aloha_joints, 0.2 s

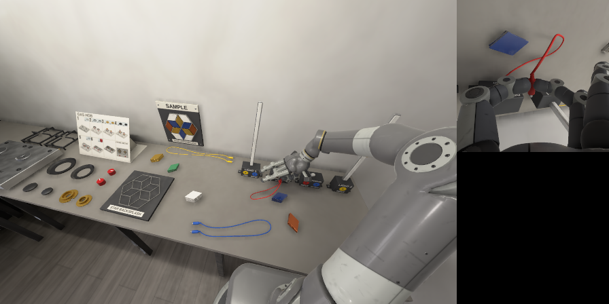R joints 43 29 38 106 -10 67 -136, 555 10 129, -5 42 -90, -26 87 42, 3, tips 0 -16 157, 30 108 170, 0 11 159, -30 98 175. Torso joints 755. Base. Camera 22 173 752, 73 14 -66, 19 -98 0
[0.747, 0.498, 0.672, 1.850, -0.173, 1.175, -2.371, 0.02, 0.000, -0.016, 0.157, 0.030, 0.108, 0.170, 0.000, 0.011, 0.159, -0.030, 0.098, 0.175, 0.755, 0.000, 0.000, 0.000]

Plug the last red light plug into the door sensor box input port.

[0.865, 0.540, 0.642, 1.810, -0.146, 1.231, -2.448, 0.00, 0.000, 0.005, 0.142, 0.030, 0.109, 0.170, 0.000, -0.023, 0.131, -0.030, 0.098, 0.175, 0.755, 0.000, 0.000, 0.000]
